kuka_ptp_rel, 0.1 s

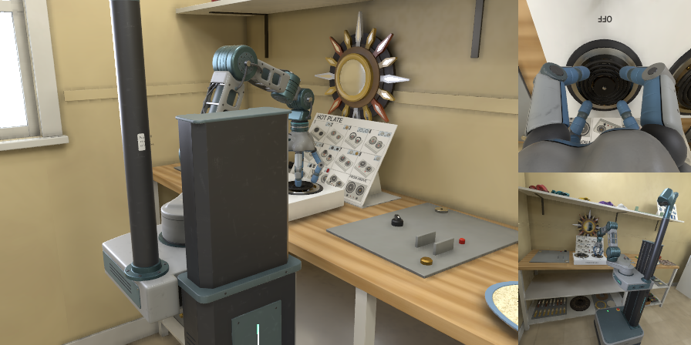R joints 45 38 17 104 0 59 -39, 227 -490 101, 0 0 -100, 72 -69 0, 75, tips 0 -47 158, 47 0 158, 0 47 158, -48 0 158. Torso joints 587. Base. Camera -911 479 505, 79 -56 -25, -58 -81 -2

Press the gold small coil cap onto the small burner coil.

PTP_REL {A1 0.50, A2 0.09, A3 -1.02, A4 -0.52, A5 0.00, A6 1.56, A7 -0.60}
GRIP(67.2)
SET_thumb({thumb_x 0.0, thumb_y 5.7, thumb_z 0.0})
SET_index({index_x -7.6, index_y 0.0, index_z 0.3})
SET_middle({middle_x 0.0, middle_y -7.4, middle_z 0.5})
SET_ring({ring_x 6.6, ring_y 0.0, ring_z 0.4})
